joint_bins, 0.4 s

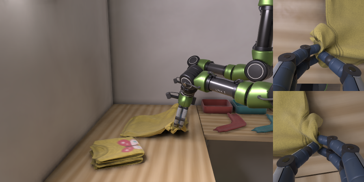R joints 30 -3 100 43 -104 58, 461 -326 82, 31 2 -95, 6 -100 0, 0, tips 0 -6 146, 12 6 147, -12 4 147. L joints -31 -7 105 27 -65 117, 431 -20 82, 25 2 -97, 9 -100 0, 0, tips 0 7 146, 12 -5 147, -12 -5 148. Torso joints 706. Base. Camera 283 991 467, 31 -92 -23, -95 -31 -3

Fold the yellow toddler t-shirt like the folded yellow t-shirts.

127 134 115 123 127 127 1 128 128 128 128 128 128 128 128 128 132 131 118 135 127 124 0 128 128 128 128 128 128 128 128 128 128 128 128 128
